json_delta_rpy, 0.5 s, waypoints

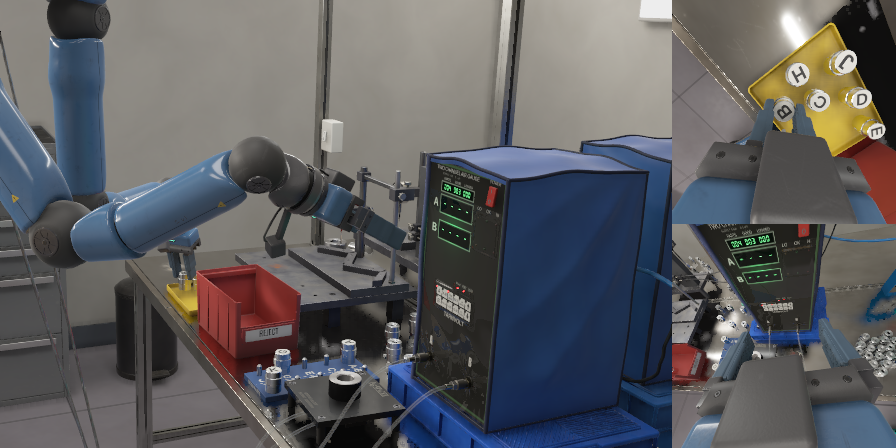R 721 -107 398, 60 64 -49, 73 -69 0, 94. L 134 597 62, 4 30 -95, 99 -14 0, 29. Base. Camera 925 -1307 707, -21 95 -24, 97 22 4

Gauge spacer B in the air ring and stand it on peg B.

{"right": {"position": {"x": 0.0, "y": -0.6, "z": -0.1}}, "left": {"position": {"x": 40.1, "y": -23.2, "z": 79.8}, "rotation": {"roll": -0.4, "pitch": 0.0, "yaw": -6.4}, "grip": 0.01}, "base": {"forward": 0.1, "left": -0.1, "turn_left": 0.0}}
